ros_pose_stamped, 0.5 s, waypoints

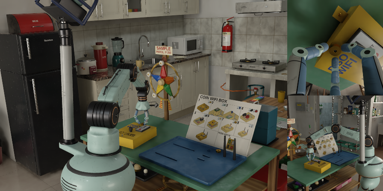R 567 333 86, -2 0 -100, -98 -21 2, 33, tips 0 -25 147, 19 12 146, -22 13 146. Base. Camera -834 -1096 804, 68 69 -26, 70 -71 -5
pose: {position: {x: 0.5669, y: 0.3326, z: 0.0856}, orientation: {x: 0.778, y: -0.628, z: -0.009, w: 0.004}}
gripper: {position: 0.0330}
thumb: {thumb_x: 0.0000, thumb_y: -0.0252, thumb_z: 0.1466}
index: {index_x: 0.0194, index_y: 0.0124, index_z: 0.1459}
middle: {middle_x: -0.0219, middle_y: 0.0128, middle_z: 0.1463}
base: {forward: 0.0000, left: 0.0000, turn_left: 0.000}

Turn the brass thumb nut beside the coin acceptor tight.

pose: {position: {x: 0.5671, y: 0.3323, z: 0.0845}, orientation: {x: 0.802, y: -0.598, z: -0.007, w: 0.001}}
gripper: {position: 0.0250}
thumb: {thumb_x: 0.0000, thumb_y: -0.0200, thumb_z: 0.1466}
index: {index_x: 0.0171, index_y: 0.0097, index_z: 0.1468}
middle: {middle_x: -0.0179, middle_y: 0.0108, middle_z: 0.1463}
